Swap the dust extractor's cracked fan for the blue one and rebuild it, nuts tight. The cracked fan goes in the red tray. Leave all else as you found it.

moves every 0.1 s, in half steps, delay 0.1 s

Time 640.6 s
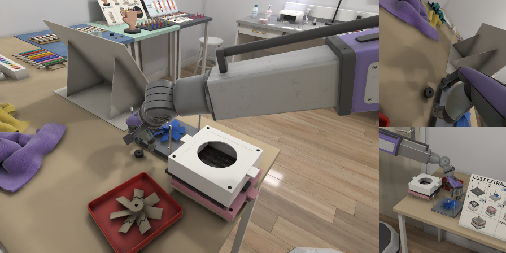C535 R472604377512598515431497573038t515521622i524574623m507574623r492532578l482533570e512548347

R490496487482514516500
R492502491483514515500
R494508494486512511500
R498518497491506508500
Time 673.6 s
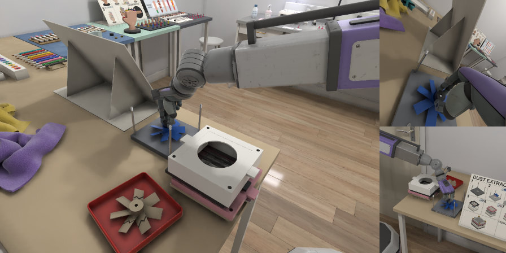C535 R487598396500600498461501592017t515530622i524562623m507563623r492528565l483530557e526541365

R500498500502610499500
R500498500502610499500
R502498499501610497500
R503498501501612497500
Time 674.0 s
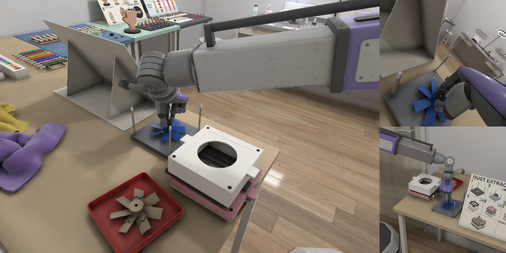C535 R487598396499600500539501592017t515530622i524562623m507563623r492528565l483530557e506541361

R501498502499612498500t502519493m499488495
R500498500499610498500
R502498499498590497500
R502498499498548497500
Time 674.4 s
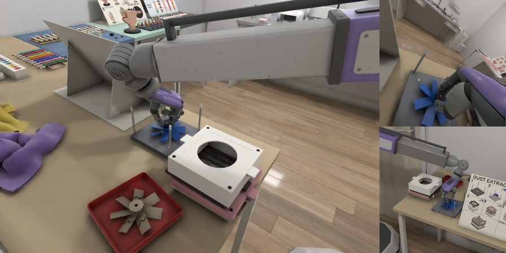C535 R487598396499600501593500536017t515530622i523562623m507563623r492528565l483530557e487542372

hold
Rt501517494i499491498m499489496l500501500
Rt501514495i499492498m499491496
R502496499498498501500t500508498i499495499m500495498r500500499
R502496499498494501500t500501500i499499500m500499500r500500501l500499501
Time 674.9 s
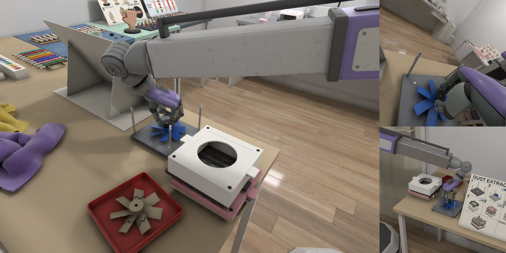C535 R487598396501600500597499524018t515530622i524562623m506563623r492528564l483531556e484543377

R502496499500474500500t501500500i499500500m501500500
R503496501501434502500t501500500i500501500m500501500
R503496501501404502500t500499500
R503496501500392500500i500501500m500501500
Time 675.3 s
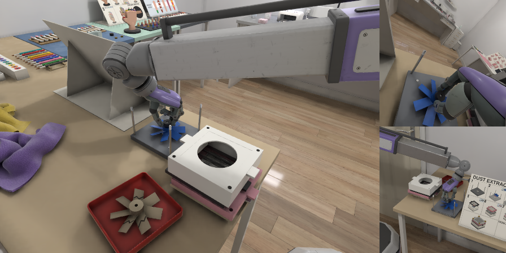C535 R487598396500600500589500546021t516528622i523564623m507564624r492528566l483530557e487542372

R502496499500390500500t499496500i500506500m500504500
R503496501501390502500i500508499m500507499r500501504l500501504
R503498501502390503500i500505499r500501506l500500505
R503498501502390503500i500501499m500503499r500500506l500501509
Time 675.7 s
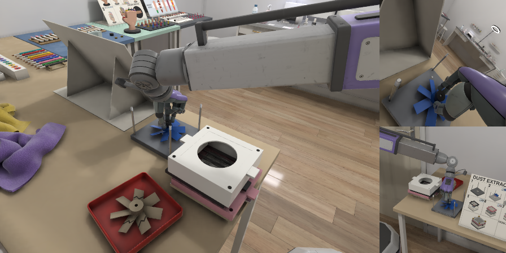C535 R487598396501600499530501595028t515525622i524569624m507568623r492528566l483530558e505541362

R503496501501390502500r499502508l500501507
R503496501499392503500m500499500r499501504l500501504
R504498502499394503500r500501503l500501502
R504496502500402504500r500501502l500501502
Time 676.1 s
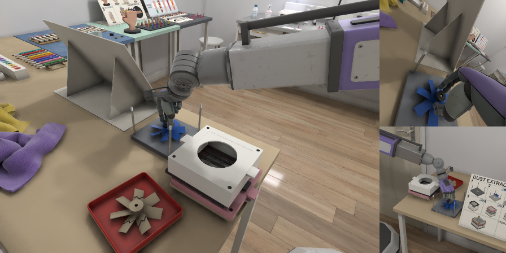C535 R487598396502600499452502588032t515524622i524570623m507571622r491530575l482531566e525540364

R504496502500406504500r500501502l500501502
R503496505499408503500l500501504
R503496505499410503500
R502496503499404503500l500500502
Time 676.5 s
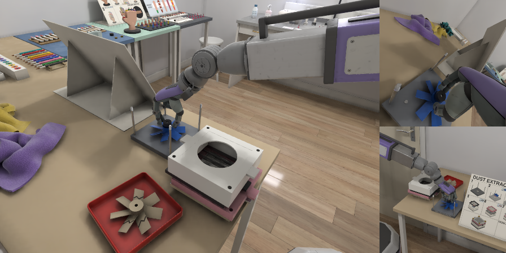C535 R487598396501600500407501537031t515524622i524570623m507571623r491531577l482532568e535540377

R501498502497398502500
R499498503497394502500l500500501
R499496503498390501500
R501496502498390501500
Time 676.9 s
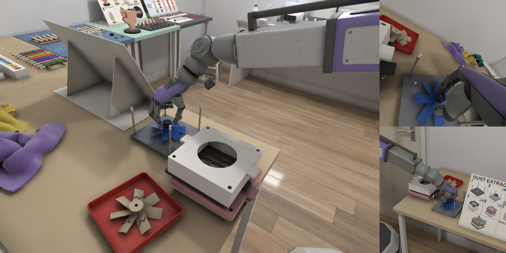C535 R487598396500600501410501456031t515524622i524570623m507570623r491531578l482532570e528541399

R502498503497390499500
R502498503497392499500
R501498502499390498500
R501498502499390498500
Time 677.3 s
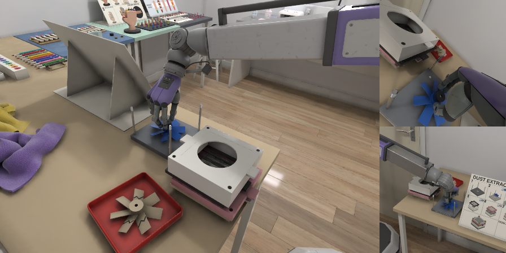C535 R487598396499600501459501409031t515524622i524570623m507570623r491531578l482532570e515542408

R501498502498392497500
R501498502498418497500
R500498500499462498500
R503498501
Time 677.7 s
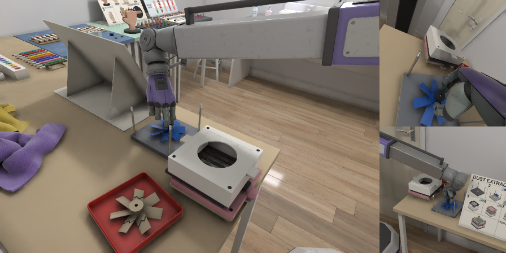C535 R487598396499600500530500405031t515524622i524570623m507570623r491531578l482532570e496542408

hold
Rt500501499i500502500
Rt500505499i500499500m500497500
Rt500505500i500497500m500496500
Ri500497500m500496500
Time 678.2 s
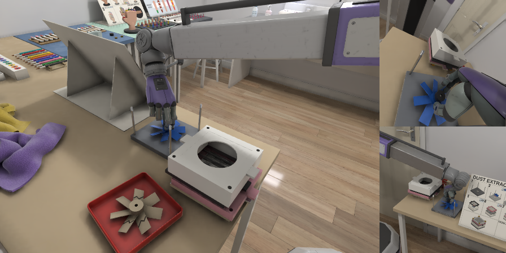C535 R487598396500600500534500406030t515525622i524571623m507570623r491531578l482532570e495543408

Rt500503500i500497500m500496500
Rt500499500i500497500m500496500
Rm500496500
Ri500497500m499500500
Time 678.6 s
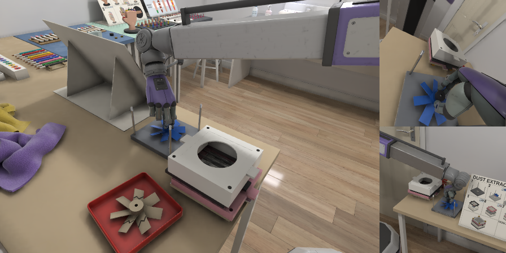C535 R487598396500600500534500406023t515527622i524566623m507564623r491531578l482532570e495543408

Ri500497500m500501500
Ri500497500
Ri500497500
Rt501505499i500499500m500497499
Rt501510497i499497499m500495498r500499496l501500497
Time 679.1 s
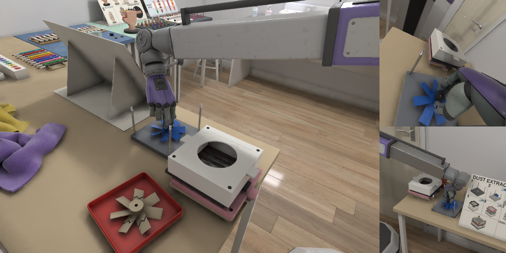C535 R487598396500600500534500406023t515527622i524564623m507565623r491531578l482532570e495543408

Rt501510497l502499496
Rt501510497i499496498m499495498r500499496
R503498501500526500500t501511497i499495499m499494498r500499496l502499496
R503498501500570500500t501513496i499493499m499493498r500499496l501499496
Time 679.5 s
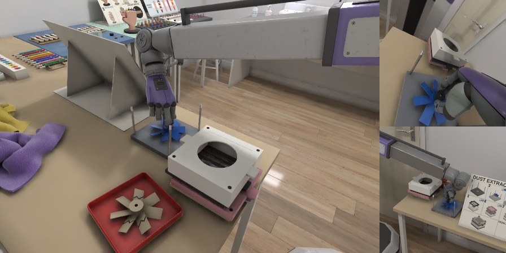C535 R487598396500600500534500406019t515530621i523564623m506564622r492530575l483531566e495543408

R504496500500600500500r500499496l501499496
R502498499500610500500t501514495i499492498m500492497r500499496l501499496
R502498499501610502500t502517495i499492498m500491497r500499496
R502498499501610502500t503519493i499491497m500490496r500499496l500500498
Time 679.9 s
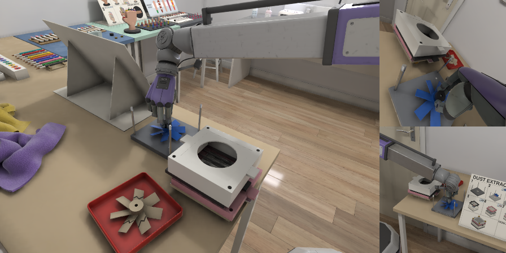C535 R487598396501600500472500404018t514530621i523563623m506563622r492529571l484530561e510542410

R503498501501608502500r500499496l500501498
R503498501501608502500t503521493m500489496r500499496
R502498499501610502500i498491498r500500496l500501499
R503498501501610502500
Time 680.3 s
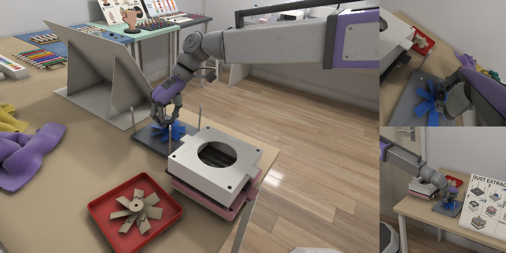C535 R487598396501600500412501453018t514530621i524562622m506563622r492528567l483530558e529541399

R502498499504604502500
R502498499504596502500
R502498499503592501500
R502498499502590499500
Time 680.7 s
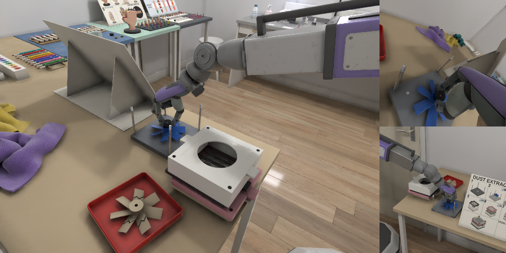C535 R487598396501600499404501527018t515531622i524563623m507564623r492528565l483531557e535541380

R502498499502592499500
R502498499503598501500t503519492r500501498l501500500
R500498500504606500500
R500498500503608498500
